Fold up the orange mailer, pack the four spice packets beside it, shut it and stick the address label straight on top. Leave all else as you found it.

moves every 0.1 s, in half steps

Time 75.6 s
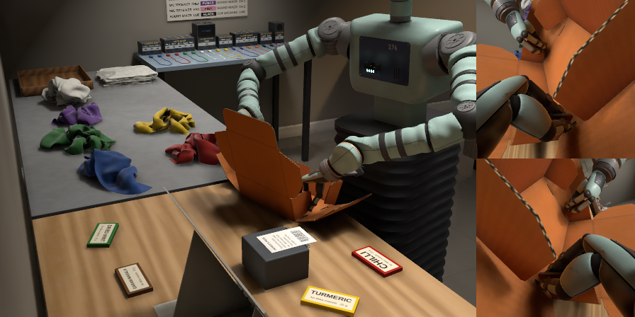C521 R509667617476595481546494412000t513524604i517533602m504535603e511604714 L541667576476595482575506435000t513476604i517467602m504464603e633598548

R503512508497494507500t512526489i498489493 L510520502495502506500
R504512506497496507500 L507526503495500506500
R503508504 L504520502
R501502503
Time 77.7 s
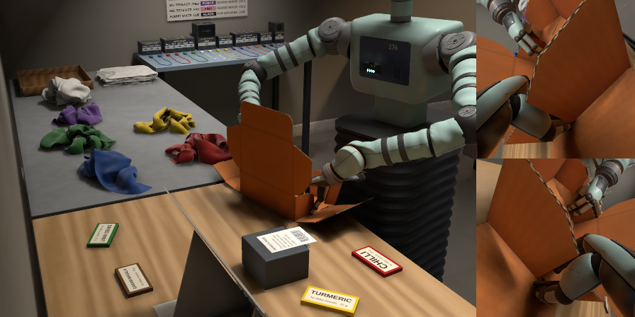C521 R509669619473594479551496414032t513511605i518556605m503556605e511605716 L542670576473594479575506434000t513476604i517466602m504465603e634602549

R492490507505482504500t502499500
R490482511506478505500t501500500
R492468507506484501500t500503500
R494456504504494495500t499506500
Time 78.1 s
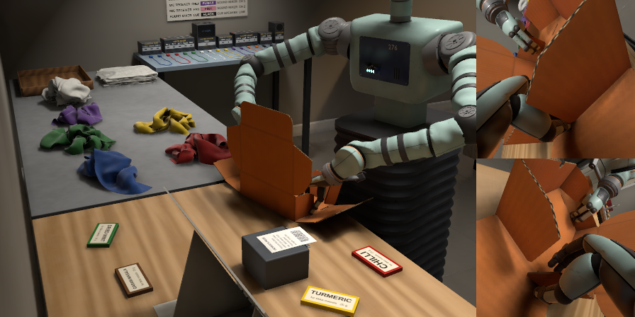C521 R507664621474594479561500421031t514512605i518556605m503556605e509600715 L542670577473594479575506434000t513476604i517466602m504465603e634602549

R494446504504504491500t499507500 L504508497
R493436506503512488500t499507500
R492428512500516487500t499506500
R495424515498518486500
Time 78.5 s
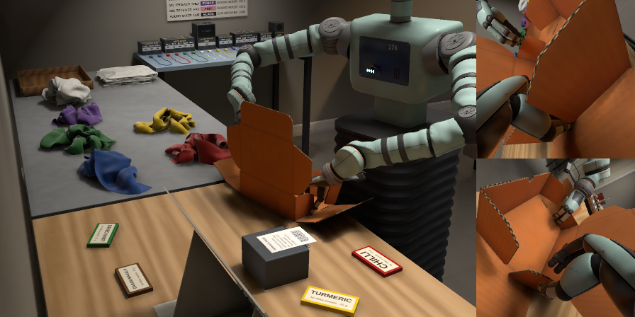C521 R505650623481596482554495416023t513520605i518556605m503556605e507592718 L542670576473594479575507434000t513476604i517466602m504465603e634602549

R497450512498512490500
R500482504500504496500
Rt500501500
hold
hold
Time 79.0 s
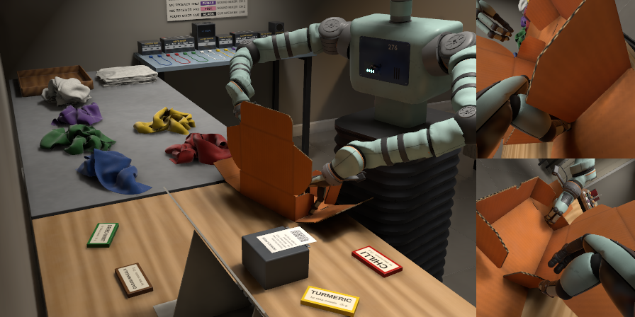C521 R505646624483597482550493414022t512522605i518556605m503556605e506588721 L542670577473594479575507434000t513476604i517466602m504465603e634602549

hold
R501498498
R500498496
hold
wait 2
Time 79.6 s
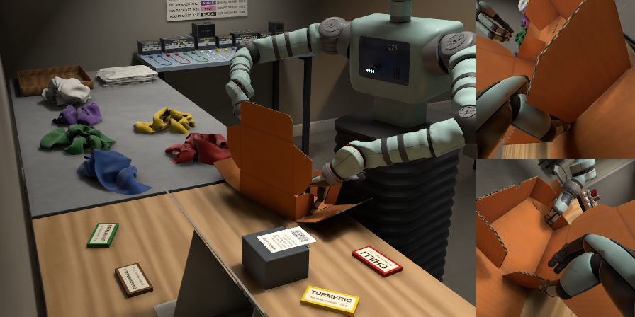C521 R505646624483597482550493414022t512522605i518556605m503556605e506588721 L542670576473594479575507434000t513476604i517466602m504465603e634602549

R494478523497522492500t500495500i500505501m500506501
R484458548492546483500t500489500i500511501m500511501
R484456559490552480500t500485500i500516500m500516500
R487466560490552480500t500482500i500517500m500517500
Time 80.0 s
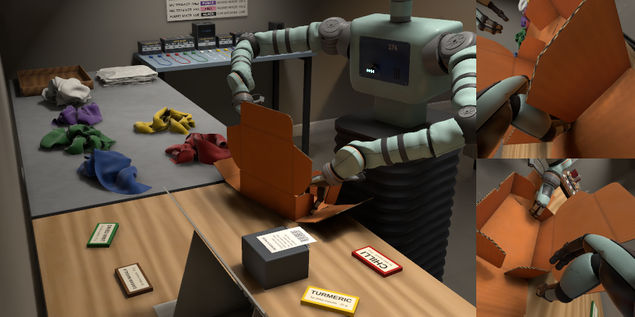C521 R503640631487597482529486405036t512515605i518564606m503564606e508582732 L542670576473594479575507434000t513476604i517466602m504465603e634602549

R489476561492552479500t500482500i500518500m500518500 Lt512474489i498509495
R493484563492552479500t500482498i500517498m500518499
R495498568493548472500m500512499
R497508573495544467500
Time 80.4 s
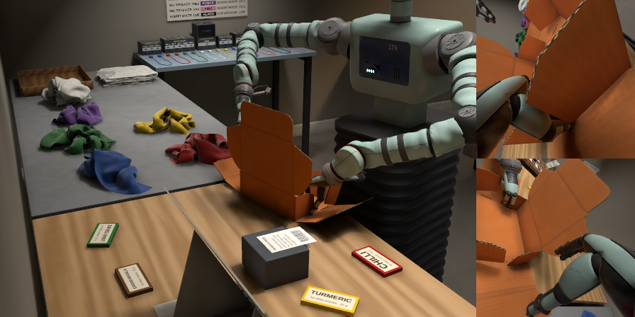C521 R501636647498598478483478404081t512492604i518586605m503588605e514576748 L542670577473594479575507434000t513476604i517466602m504465603e634602549

R500518581497544463500i500503499
R503526583497544463500
R502534576497542463500
R502538563497540463500
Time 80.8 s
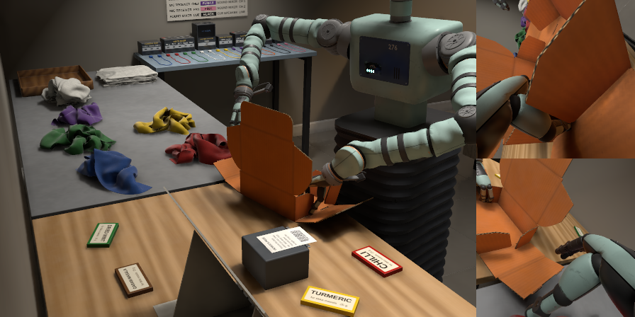C521 R501642665517595473447485416081t512490603i518588605m503590605e522570759 L542670577473594479575507434000t513476604i517466602m504465603e634602549

R499542539497534463500
R497546521496524465500
R495548511497516468500
R493548506498510471500
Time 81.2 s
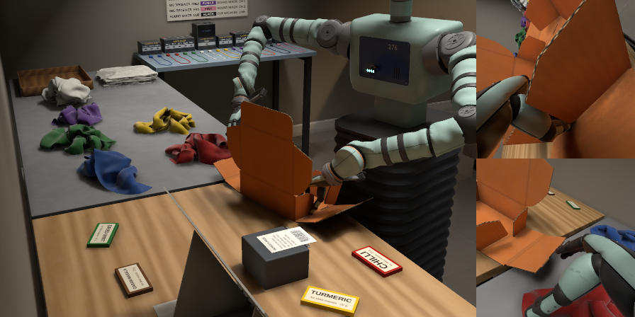C521 R501652671535587465430500429081t512490603i518588604m503590605e522572759 L542670577473594479575507434000t513476604i517466602m504465603e634602549

R495542502497506474500
R498536499494506475500
R508530488495506482500
R522522473497502492500
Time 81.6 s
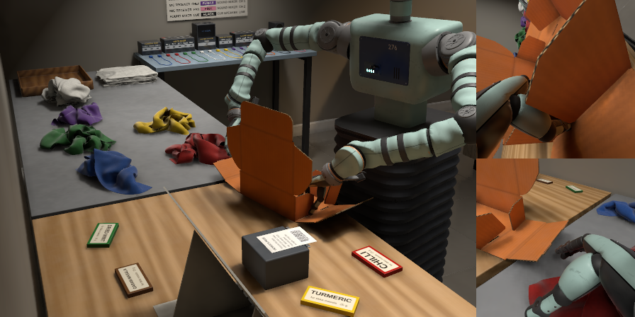C521 R501661670548578460427510432081t512490603i518588604m503590605e522584759 L542670577473594479575506434000t513476604i517466602m504465603e634602549

R524510472499500497500
R514502484
hold
hold
hold
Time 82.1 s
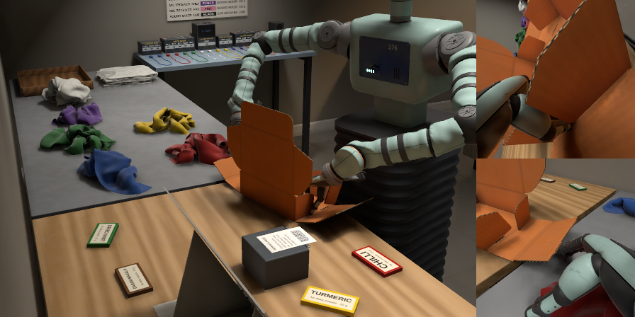C521 R504663667549577460427511432081t512490603i517588604m503590605e521585756 L542670577473594479575507434000t513476604i517466602m504465603e634602549

R508488493500502504500
R517474482498504508500e476448476
R522468477496504509500e462422458
R520466481499508513500e463414443
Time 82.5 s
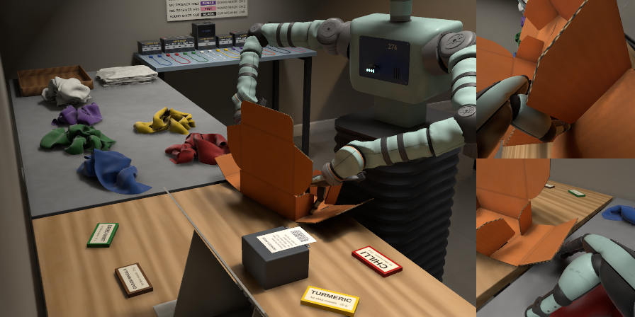C521 R506659664545578457426506433081t512490603i517589604m503590605e516575751 L542670577473594479575507434000t513476604i517467602m504465603e634601549

R520466481501514521500e469422444
R524464478503516528500
R531468470501516531500
R537472462502514534500i501501499
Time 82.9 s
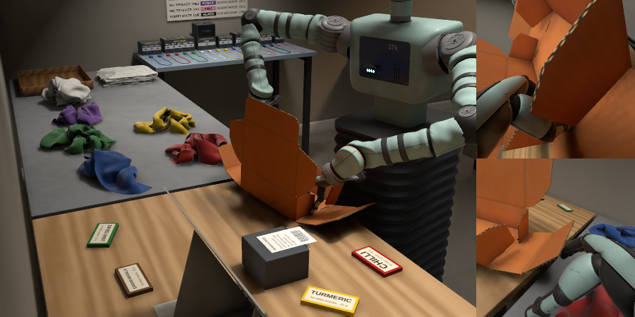C521 R509652660527584453419493442081t512490603i517589604m503590605e511563741 L542669576473594479575507434000t513476604i517467602m504465602e634601549

R538482460504512535500
R537490458504510535500
R538496456504510535500
R539498454505508537500i502503499 Lt503474489i498513492m501506497
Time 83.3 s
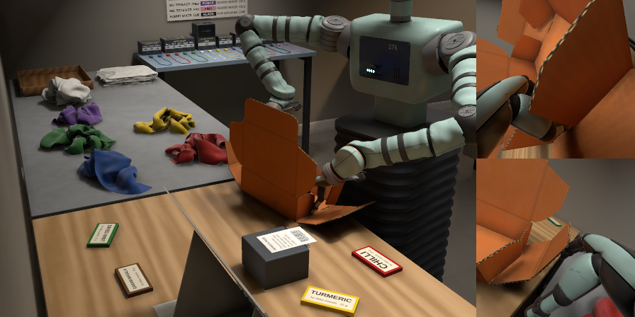C521 R516649650496589454418471450081t512490603i518587605m503590605e505568726 L542670576473594479575506434000t514476604i517466602m504465602e634601549

R537498453506506538500
R536502455507506536500i501504498
R534506456506508534500
R532510460505512531500e517558393
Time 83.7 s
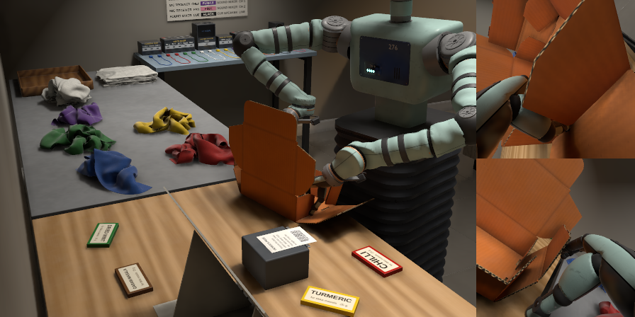C521 R522650642469587461426452452081t512490603i518588605m503590605e504580705 L542670576473594479575506434000t511475603i517466602m503465603e635602549

R528510464503520528500i501504498e527552389 Lm501508496
R523510469501524522500e534542394
R518512475501522516500e534526408
R517512482502518510500e539496401
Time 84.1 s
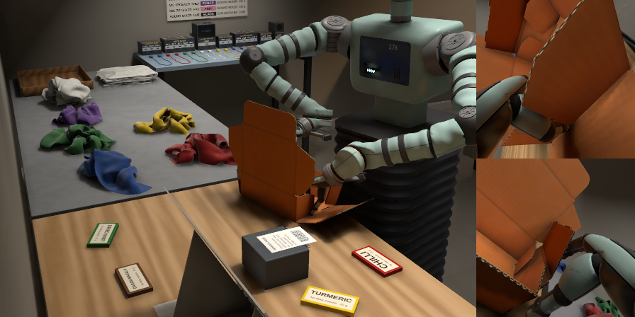C521 R525652636449580469429440463081t512490603i518589604m503590605e510588683 L542670576473594479575507434000t511475603i517466602m504465604e635602549

R519514482501516507500e577446344 Lt507474490m501508495
R510504489500512509500e584436358
Re545468437
R504498497
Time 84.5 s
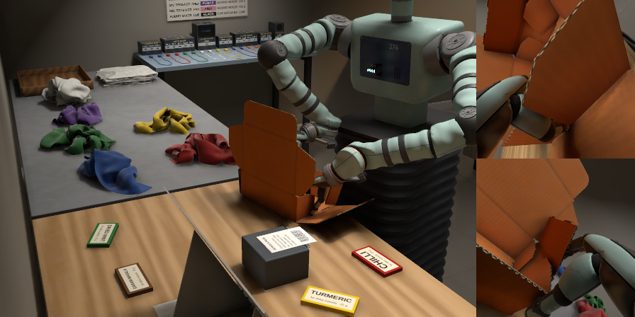C521 R526653634442577474430436468081t512490603i518589604m503590605e523578658 L542670576473594479575507434000t511475604i517466602m504465603e634602549

R503500499
Ri500503498
hold
hold
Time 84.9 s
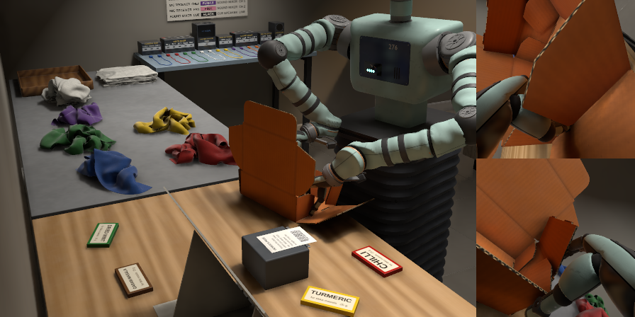C521 R526654634442577474429437468081t512490603i518589604m503590605e523578658 L542670576473594479575507434000t511476604i517467602m504465603e635602549

Ri500503498 Lt508474489i498513492m501509495
hold
hold
Ri500503498
Ri500503498
Ri500503498
Ri500503498 Lt509474489m501509494
Ri500503498
Ri501504497
hold
Ri501505497
hold
Ri501504497
Ri501504497
Lt510474489m501510493
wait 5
Rt503515502i500503498 Lt511473488
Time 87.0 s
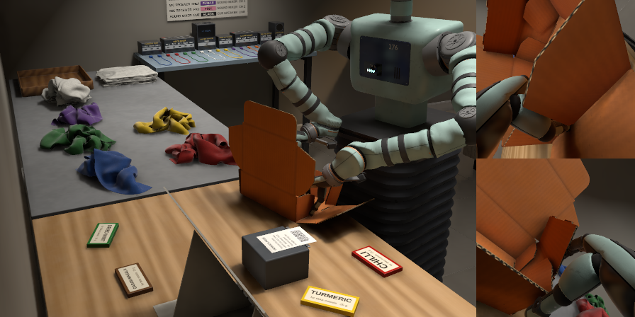C521 R527654634442578474429437468081t512489603i518591603m503590605e523578658 L542670576473594479575507434000t512476604i517467602m504465603e634602549

Rt504523503i500503498
Rt504526502i500503498
Rt504528499i500503498
Rt504527497
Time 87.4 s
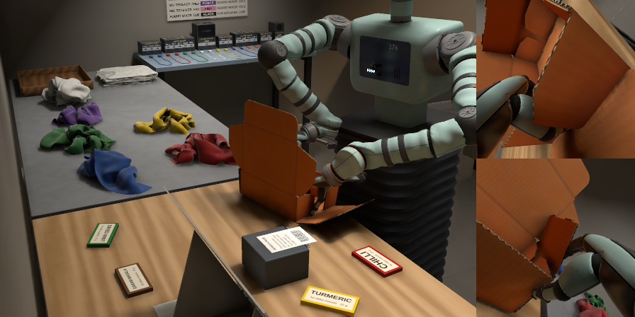C521 R527654634442578474429437468067t516510606i518591603m503590605e523578658 L542670576473594479575507434000t512476604i517467602m504465603e634602549

Rt504527493
Rt504525491i501503498
Rt503516492i501503498
R500498500t500502498i501503498
